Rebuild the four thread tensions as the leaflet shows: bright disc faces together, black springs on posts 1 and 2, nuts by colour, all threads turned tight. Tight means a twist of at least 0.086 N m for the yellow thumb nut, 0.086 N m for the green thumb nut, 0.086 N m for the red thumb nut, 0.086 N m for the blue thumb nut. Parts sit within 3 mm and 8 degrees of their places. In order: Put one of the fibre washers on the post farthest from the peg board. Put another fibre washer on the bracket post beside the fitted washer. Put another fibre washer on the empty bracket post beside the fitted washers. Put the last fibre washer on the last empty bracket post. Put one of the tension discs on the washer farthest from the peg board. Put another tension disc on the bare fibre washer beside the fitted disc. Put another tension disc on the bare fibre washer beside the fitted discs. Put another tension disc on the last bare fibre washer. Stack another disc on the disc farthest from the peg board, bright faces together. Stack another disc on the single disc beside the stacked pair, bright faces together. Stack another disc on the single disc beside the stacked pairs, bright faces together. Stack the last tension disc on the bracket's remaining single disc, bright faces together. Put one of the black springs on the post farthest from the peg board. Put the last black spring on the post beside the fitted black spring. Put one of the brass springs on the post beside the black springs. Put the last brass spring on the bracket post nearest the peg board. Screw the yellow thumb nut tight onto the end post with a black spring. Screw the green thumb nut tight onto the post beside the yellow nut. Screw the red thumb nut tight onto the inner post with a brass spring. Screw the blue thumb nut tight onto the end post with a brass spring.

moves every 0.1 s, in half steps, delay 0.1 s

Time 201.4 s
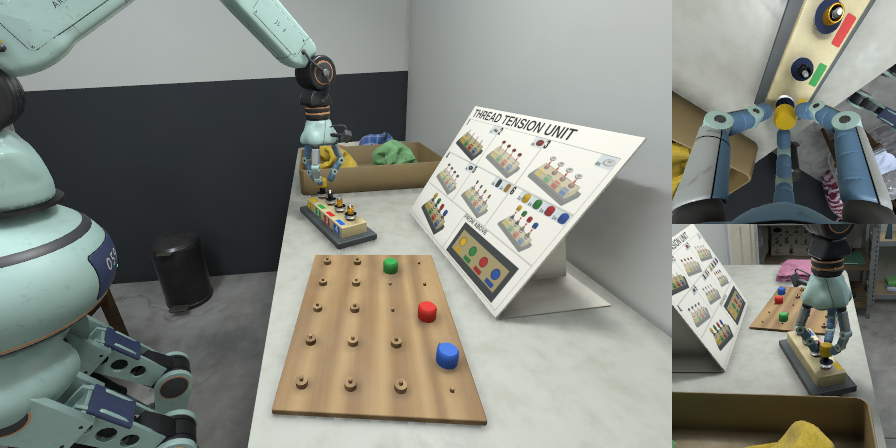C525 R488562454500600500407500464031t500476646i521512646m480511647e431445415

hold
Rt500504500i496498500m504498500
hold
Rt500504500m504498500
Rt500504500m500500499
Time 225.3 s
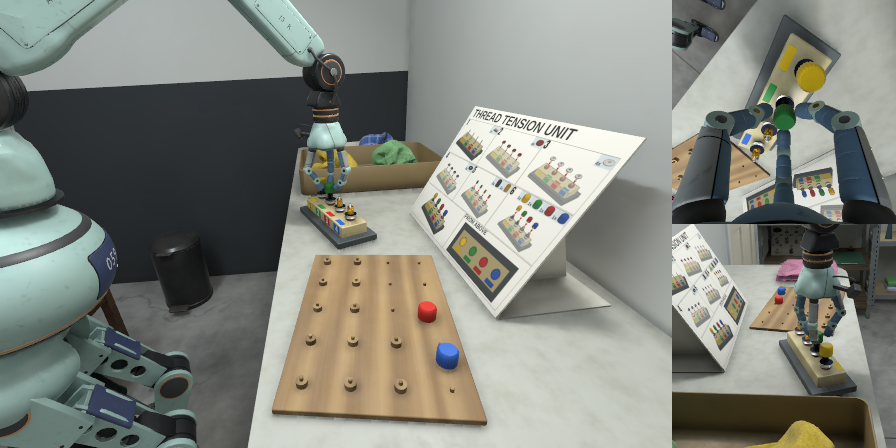C525 R493562442499600500586501551031t500476647i520511646m480511646e434444409

R500500500500382500500
R500500500500382500500
R500500500500382500500
R500500500500384500500
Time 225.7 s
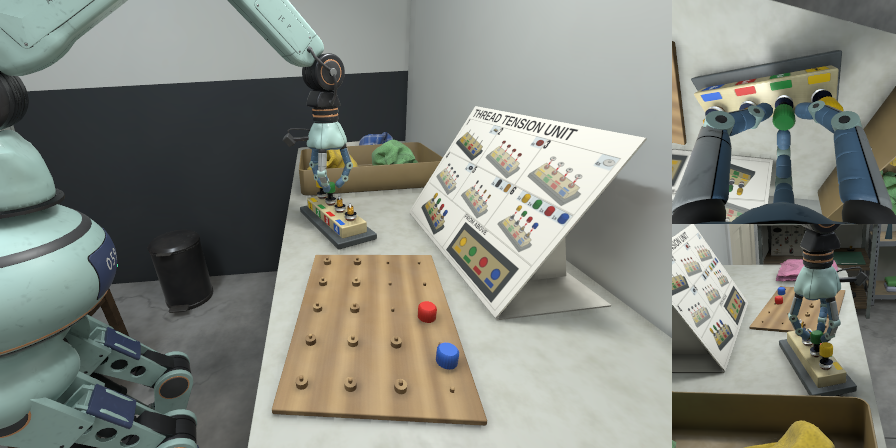C525 R493562442500600499514501599031t500476647i520511646m480511646e434444409

R500500500500382500500
R500500500500382500500
R500500500500382500500
R500500500500384500500
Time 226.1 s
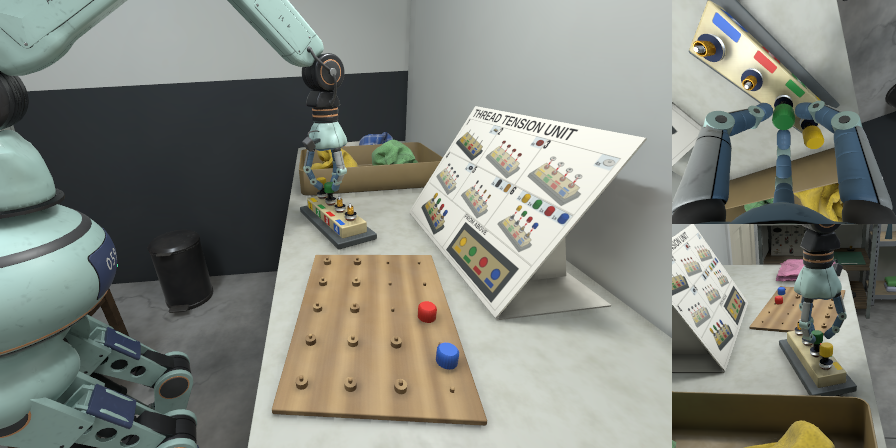C525 R493562442500600500431500572031t500476647i520511646m480511646e434444409

R500500500500384500500
R501500498500384500500
R501500498500392500500
R500500500500432500500
